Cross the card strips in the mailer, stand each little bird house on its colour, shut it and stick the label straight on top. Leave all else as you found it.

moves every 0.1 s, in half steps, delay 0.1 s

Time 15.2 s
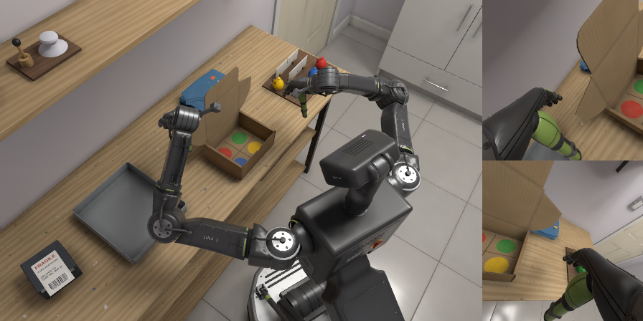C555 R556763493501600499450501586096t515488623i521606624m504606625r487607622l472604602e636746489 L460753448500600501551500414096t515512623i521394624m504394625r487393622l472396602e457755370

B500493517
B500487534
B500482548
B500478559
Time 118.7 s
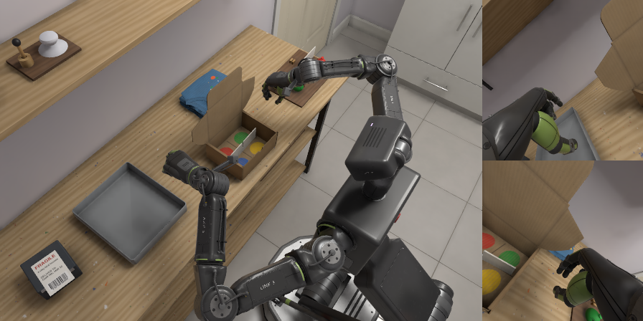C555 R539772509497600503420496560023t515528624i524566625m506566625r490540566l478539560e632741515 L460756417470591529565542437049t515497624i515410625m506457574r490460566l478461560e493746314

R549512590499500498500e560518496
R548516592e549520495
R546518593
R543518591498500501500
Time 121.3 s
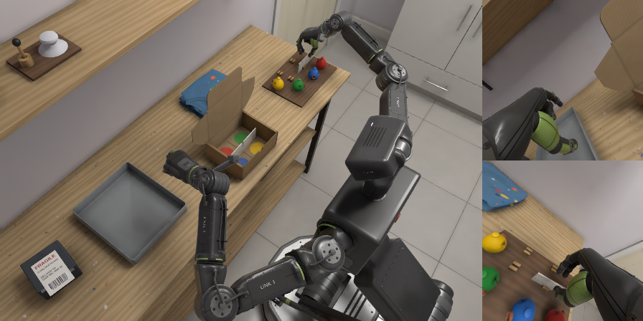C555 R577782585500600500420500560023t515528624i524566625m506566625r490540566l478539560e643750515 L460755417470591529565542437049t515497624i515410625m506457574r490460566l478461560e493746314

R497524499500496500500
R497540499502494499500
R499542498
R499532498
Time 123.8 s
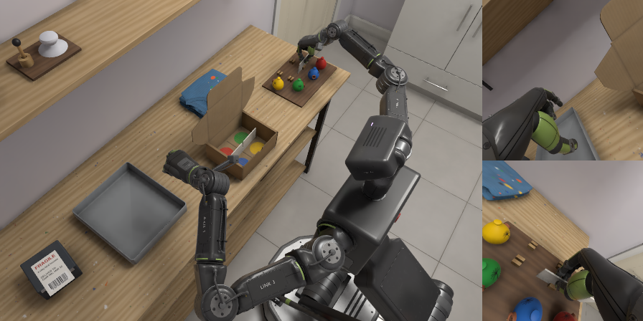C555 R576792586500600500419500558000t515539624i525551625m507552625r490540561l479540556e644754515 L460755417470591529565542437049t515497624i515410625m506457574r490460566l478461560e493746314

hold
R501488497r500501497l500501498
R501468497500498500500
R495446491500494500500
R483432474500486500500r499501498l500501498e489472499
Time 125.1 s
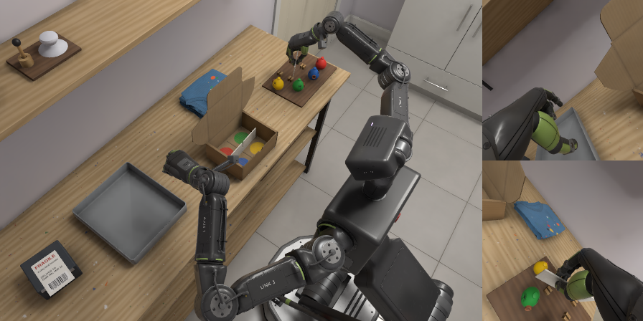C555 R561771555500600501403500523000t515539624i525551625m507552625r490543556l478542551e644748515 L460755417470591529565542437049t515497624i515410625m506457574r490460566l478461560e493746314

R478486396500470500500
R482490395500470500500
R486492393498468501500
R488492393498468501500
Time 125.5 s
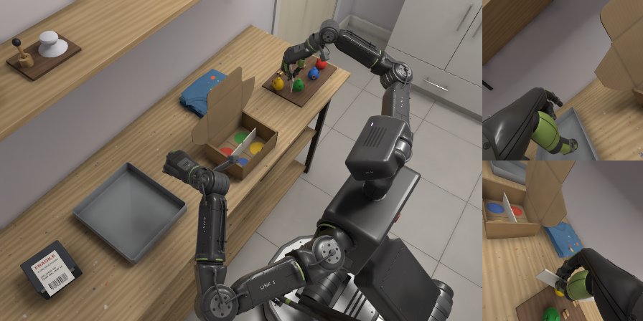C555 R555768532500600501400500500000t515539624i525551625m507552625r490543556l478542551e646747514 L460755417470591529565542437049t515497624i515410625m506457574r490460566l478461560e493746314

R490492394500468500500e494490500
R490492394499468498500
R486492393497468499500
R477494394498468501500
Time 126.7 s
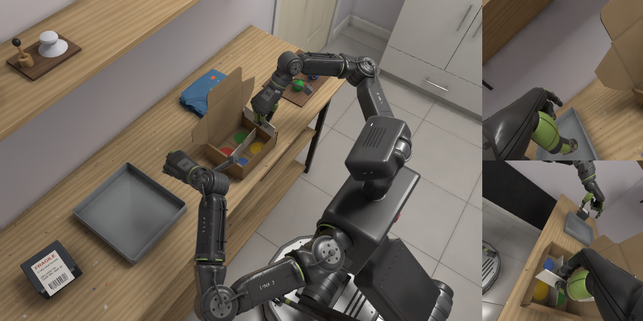C555 R526767472501600500428501431000t515539624i525551625m507552625r490543556l478542551e609741513 L460756417470591529565542437049t515497624i515410625m506457574r490460566l478461560e493746314

R472504465499484503500
R491502484501492502500
hold
hold
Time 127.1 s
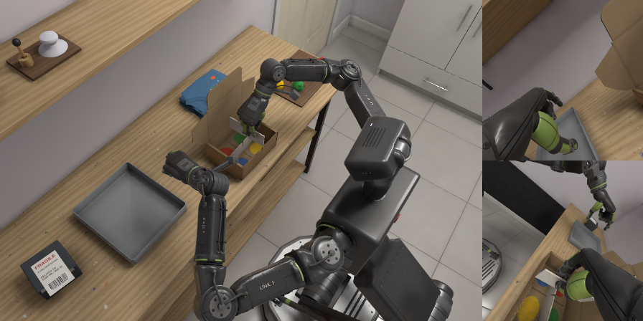C555 R518768464500600500438500422000t515539624i525551625m507552625r490543556l478542551e598742509 L460756417470591529565542437049t515497624i515410625m506457574r490460566l478461560e493746314

hold
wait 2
R503498503
hold
hold
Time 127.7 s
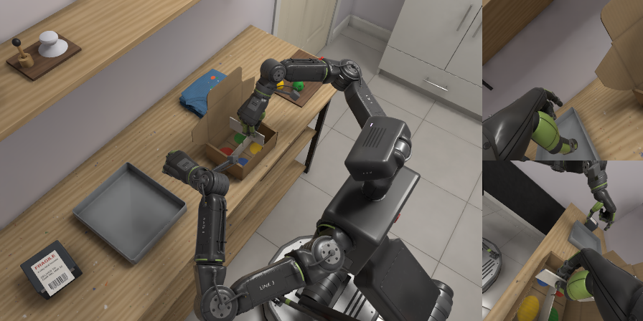C555 R518769465500600500438500422000t515539624i525551625m507552625r490543556l478542551e598742509 L460756417470591529565542437049t515497624i515410625m506457574r490460566l478461560e493746314

hold
R494508506498500501500e500502500
R487518510497500503500e494508500
R488526508e499514503
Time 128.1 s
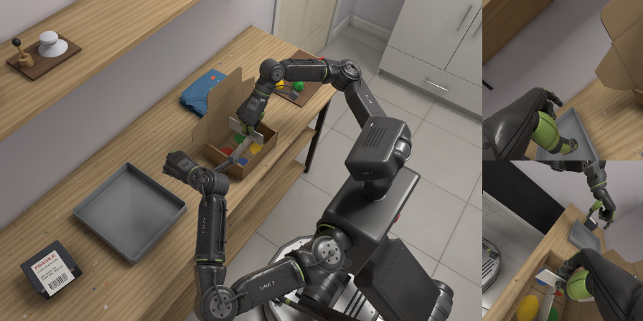C555 R517770466500600499438499422000t515539624i525551625m507552625r490543556l478542551e598742509 L460756417470591529565542437049t515497624i515410625m506457574r490460566l478461560e493746314

R495530506
R501530502
R503528501t504520492i496489495
R503516501
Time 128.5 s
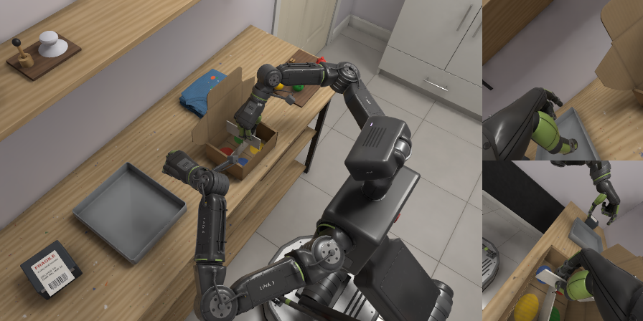C555 R515777466499600498438498422000t515539624i525551625m507552625r490543556l478542551e598745510 L460756417470591529565542437049t515497624i515410625m506457574r490460566l478461560e493746314

hold
hold
R502498499500498500500
R500500500498498501500
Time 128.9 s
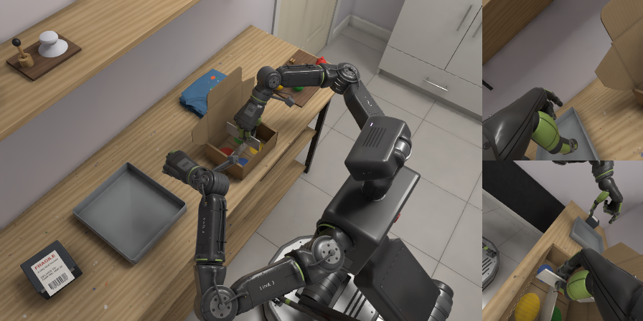C555 R515778467499600499438498422000t515539624i524551625m507552625r490543556l478542551e598747510 L460756417470591529565542437049t515497624i515410625m506457574r490460566l478461560e493746314

R500504500498498501500
R500506500
R502508499500498500500
R502510499
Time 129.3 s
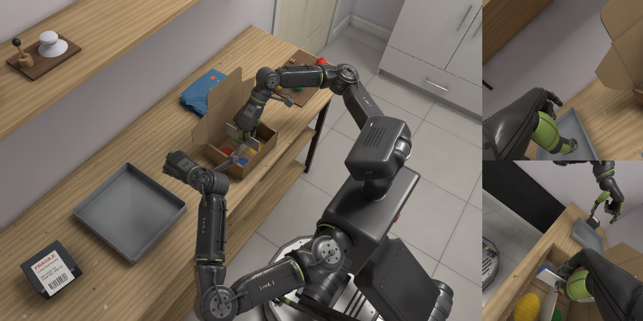C555 R515780466499600498439497421000t515539624i524551625m507552625r490543556l478542551e597748510 L460756417470591529565542437049t515497624i515410625m506457574r490460566l478461560e493746314

R504510499
R504510499
R503510501
R503508501
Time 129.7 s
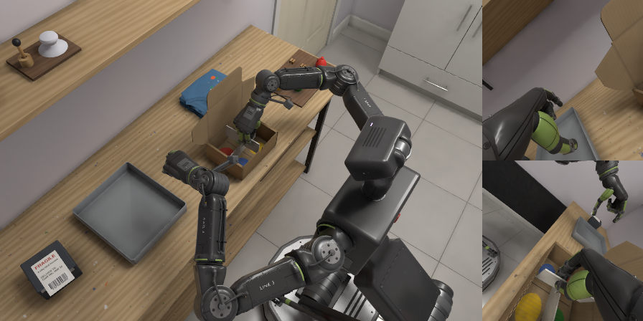C555 R515783466499600498439497420000t515539624i524551625m507552625r490543556l478542551e597749510 L460756417470591529565542437049t515497624i515410625m506457574r490460566l478461560e493746314

R503508501
R503510501
R503510501
R503508501
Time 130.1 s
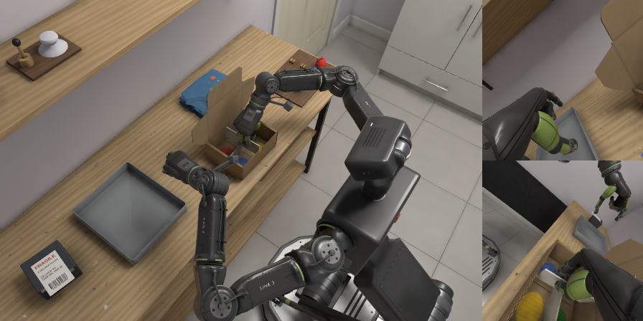C555 R515785466499600498439498420000t515539624i524551625m507552625r490543556l478542551e598750510 L460756417470591529565542437049t515497624i515410625m506457574r490460566l478461560e493746314

R505508503
R505510503
R503510501
R503508501
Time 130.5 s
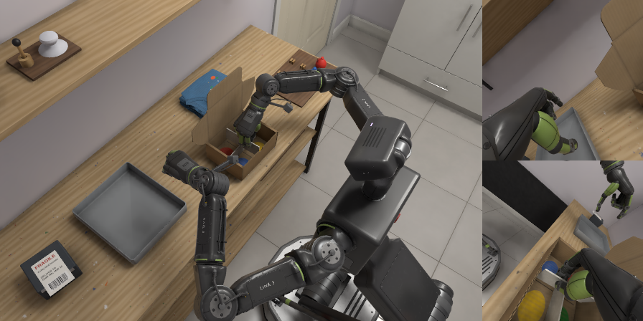C555 R515788467499600498439498421000t515539624i524551625m507552625r490543556l478542551e598752511 L460756417470591529565542437049t515497624i515410625m506457574r490460566l478461560e493746314

R503508501
R503510501
R504510499
R502508499
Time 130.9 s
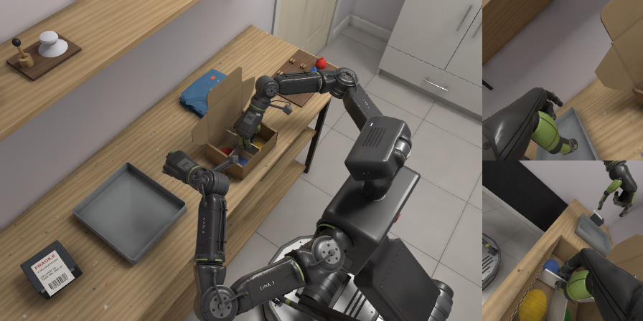C555 R515790467499600498439498421000t515539624i524551625m507552625r490543556l478542551e598753511 L460756417470591529565542437049t515497624i515410625m506457574r490460566l478461560e493746314

R502508499
R502508499
R503510501e500498500
R503510501
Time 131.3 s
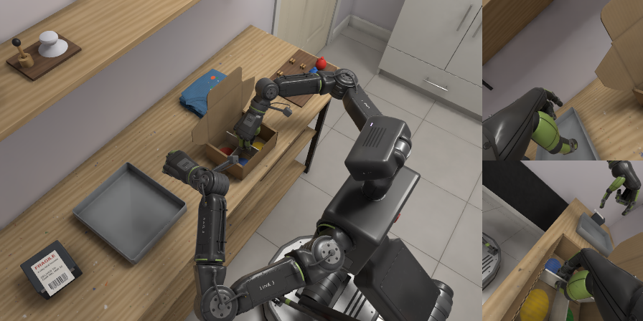C555 R515792467499600498439498421000t515539624i524551625m507552625r490543556l478542551e599754511 L460756417470591529565542437049t515497624i515410625m506457574r490460566l478461560e493746314

R503508501i497490496
R502508499
R502506499
R503498501
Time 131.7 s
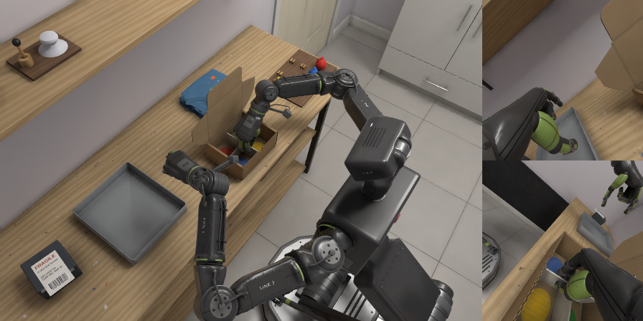C555 R515794467499600498439497421000t515539624i523551626m507552625r490543556l478542551e599755511 L460755417470591529565542437049t515497624i515410625m506457574r490460566l478461560e493746314

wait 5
Rt502514495i499492497m499494497
Rt501504499i500498499m500498499
Rt500499500i500501500m500501500
Rt500497500i500503500m500503500
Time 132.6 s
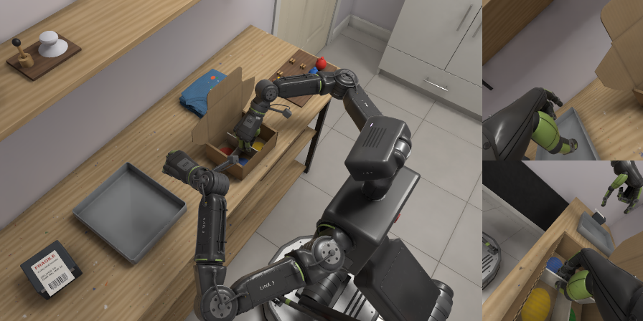C555 R515794467499600498439498421000t515538624i524552626m507552625r490543556l478542551e599755511 L460756417470591529565542437049t515497624i515410625m506457574r490460566l478461560e493746314

Rt500495500i499506500m500507500
Rt500491500i500514500m500511500r500499502l500500503
Rt500494500i500509500m500508500r500498506l500499504
Rt500497500r500498504l501497505
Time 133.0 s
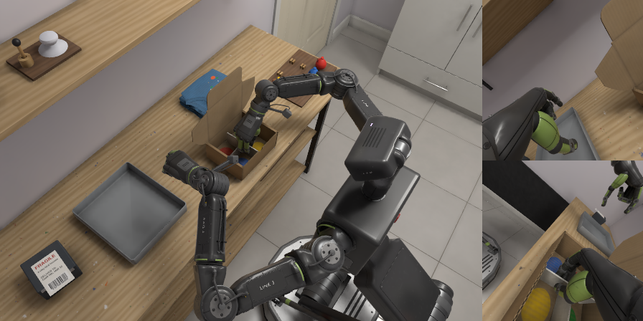C555 R515794467499600498439498420014t515531624i523561626m507561625r490543557l478542552e599755511 L460756417470591529565542437049t515497624i515410625m506457574r490460566l478461560e493746314

Rr500498507l501498505
Rt500501500l500500503
Rr500499505l500500502
Rr500500502l500500502
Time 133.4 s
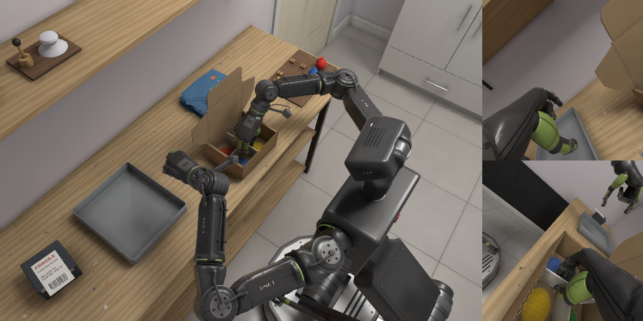C555 R515794467499600498439498420018t515530624i523564626m507563625r490540564l478540558e599755511 L460756417470591529565542437049t515497624i515410625m506457574r490460566l478461560e493746314

Rl501500501
Rl501500501
hold
R502494499
R502476499
R504460501501502502500t500497500i500503500m500503500
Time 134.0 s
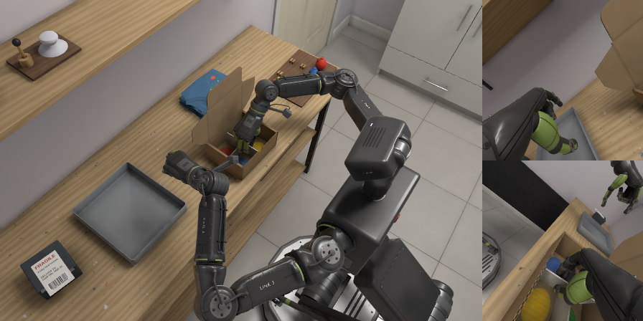C555 R515793467499600498439498421017t515531624i523564626m507563625r490540566l479539559e599755511 L460756417470591529565542437049t515497624i515410625m506457574r490460566l478461560e493746314

R509460510501506502500
R517462522501512502500t500497500
R531454539499522503500
R541446552499530504500
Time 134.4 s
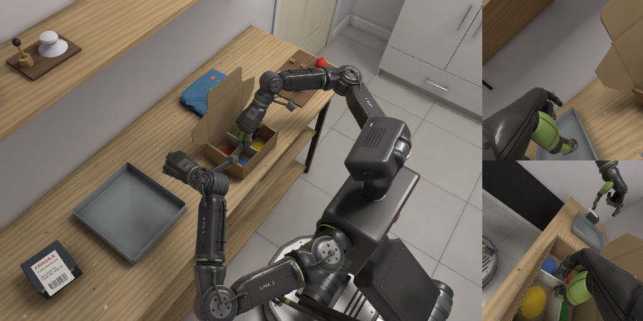C555 R518784470497600498434497425023t515528624i523566626m507566625r490540566l479539559e602751512 L460756417470591529565542437049t515497624i515410625m506457574r490460566l478461560e493746314

R547444563501534504500e574470515
R548446567501536504500
R548448567499536504500
R549450569499536504500
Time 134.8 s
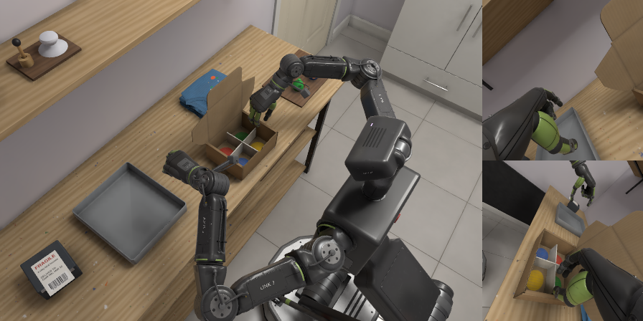C555 R528773484494600500417494445024t515527624i523566626m507566625r490540566l479539559e618746515 L460755417470591529565542437049t515497624i515410625m506457574r490460566l478461560e493746314

R551454570501536504500
R552456572501536504500
R552460572501536504500e561492496
R552466572501536504500e561494494
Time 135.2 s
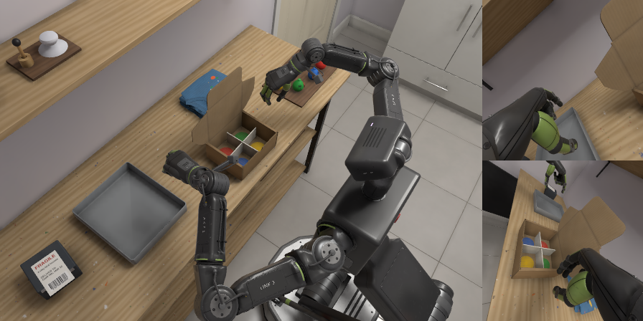C555 R538763500490600502405491471024t515527624i523566626m507566625r490540566l479539559e633744516 L460755417470591529565542437049t515497624i515410625m506457574r490460566l478461560e493746314

R554470573501536504500e558500492
R555474575501536504500
R553480576502536506500
R553484576502536506500
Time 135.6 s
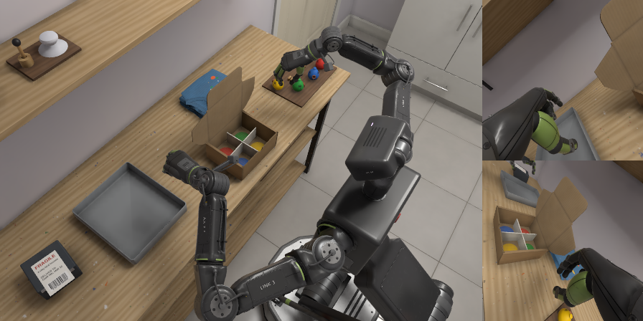C555 R550757517488599505401488498024t515527624i523566626m507566625r490540566l479539559e646744514 L460755417470591529565542437049t515497624i515410625m506457574r490460566l478461560e493746314

R554492578501536504500
R554498578501536504500
R554504578501536504500
R553510576501536504500
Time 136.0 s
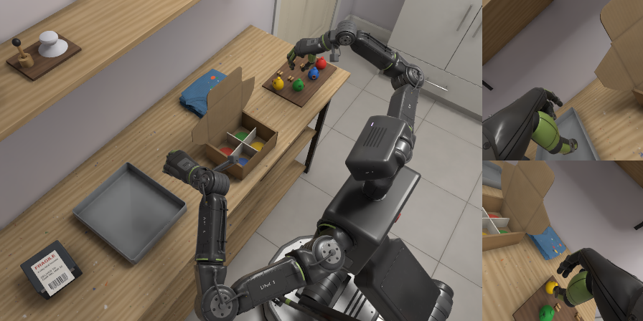C555 R562756535486599510405484525024t515527624i523566626m507566625r490540566l479539559e655748512 L460755417470591529565542437049t515497624i515410625m506457574r490460566l478461560e493746314

R550518574501536504500
R550526572501536504500
R550530572502536506500
R547534571502538506500
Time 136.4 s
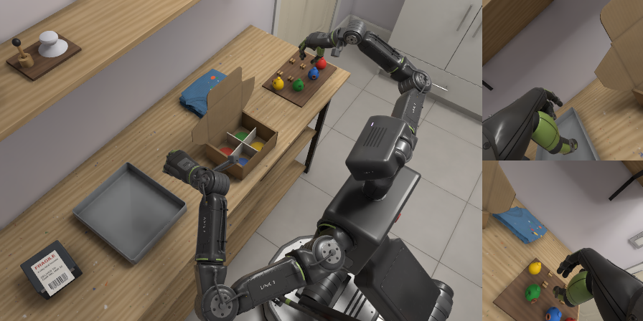C555 R573761552487598514416481551024t515527624i523566626m507566625r490540566l479539559e662751509 L460755417470591529565542437049t515497624i515410625m506457574r490460566l478461560e493746314

R547538569499538504500
R546540567501536504500
R546540567501536504500
R546538567501536504500
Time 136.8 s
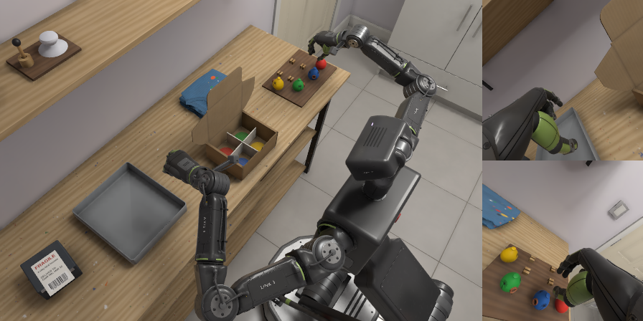C555 R584770568487598518434478572024t515527624i523566626m507566625r490540566l479539559e667755507 L460755417470591529565542437049t515497624i515410625m506457574r490460566l478461560e493746314

R544538568502536506500
R543536564502534506500
R535530552501528504500
R526522536501520502500
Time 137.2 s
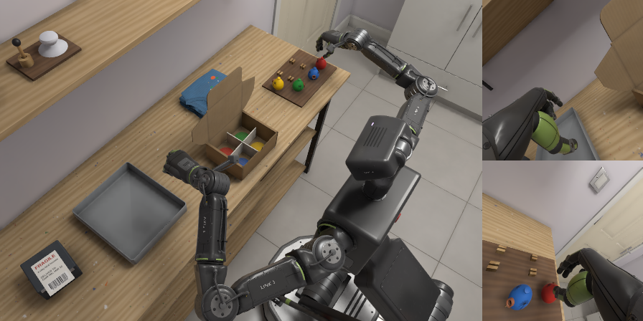C555 R594779583489597521456476587024t515527624i523566626m507566625r490540566l479539559e669756506 L460755417470591529565542437049t515497624i515410625m506457574r490460566l478461560e493746314

R512510517502512499500
R503500501502504499500
hold
hold
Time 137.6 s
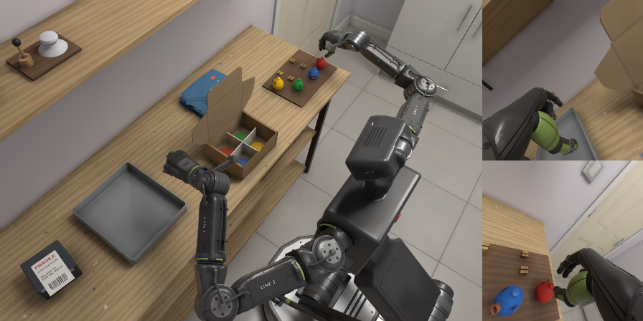C555 R597781586490597522463475589024t515527624i523566626m507566625r490540566l479539559e668756506 L460755417470591529565542437049t515497624i515410625m506457574r490460566l478461560e493746314

hold
hold
R497496497
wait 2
R497500499
R496514499
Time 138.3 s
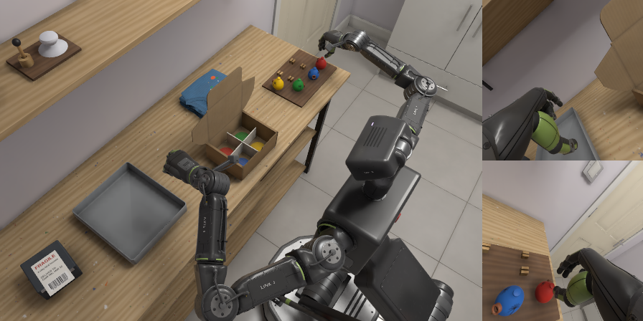C555 R596781586490597523462475589024t515527624i523566626m507566625r490540566l479539559e668756506 L460755417470591529565542437049t515497624i515410625m506457574r490460566l478461560e493746314

R496530501499500498500
R498534501
R497530499
R499518498
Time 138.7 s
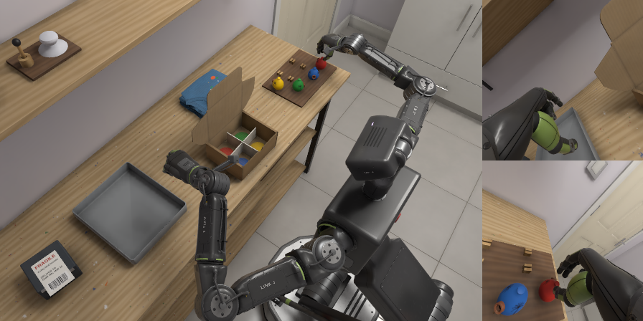C555 R596787586491597522462476589024t515527624i523566626m507566625r490540566l479539559e668757506 L460755417470591529565542437049t515497624i515410625m506457574r490460566l478461560e493746314

hold
hold
Rt500506500i500494500m500496500
hold
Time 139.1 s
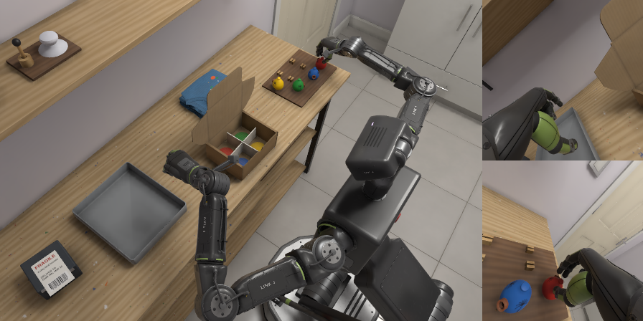C555 R596789586491597522462476589024t515527624i523566626m507566625r490540566l479539559e669757506 L460755417470591529565542437049t515497624i515410625m506457574r490460566l478461560e493746314

Ri500494500m500496500
Rt500505500i500494499m500496500
Rt500504500i500494500m500496501
Rt500505500i500494500m500495500
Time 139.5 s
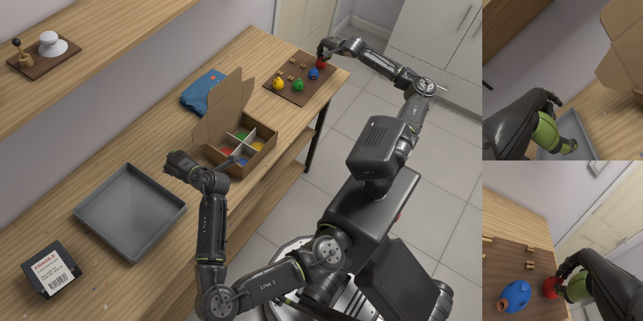C555 R596789586491597522462476589011t515534625i523558625m507561625r490540566l479539559e669757506 L460755417470591529565542437049t515497624i515410625m506457574r490460566l478461560e493746314

Rt500501500i500495500m500501500
Rt500502499m500498499
Rt501507498i500498499m499496499
Rt501509497i499498498m499494498r500500497l500500498
